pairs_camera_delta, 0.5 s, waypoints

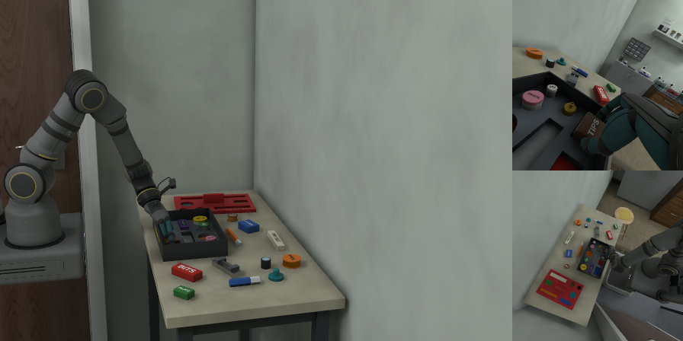R -228 187 1744, 32 92 22, 25 14 -96, 23, tips 13 15 104, 12 63 105, 5 38 53. Base. Camera 703, 1 -96 -28

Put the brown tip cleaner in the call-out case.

position x=+4 y=+10 z=+1 rotation rx=+4.4 ry=-1.8 rz=+6.7 grip=-15 thumb thumb_x=+1 thumb_y=+11 thumb_z=-2 index index_x=+1 index_y=-11 index_z=-2 middle middle_x=+0 middle_y=+0 middle_z=+0
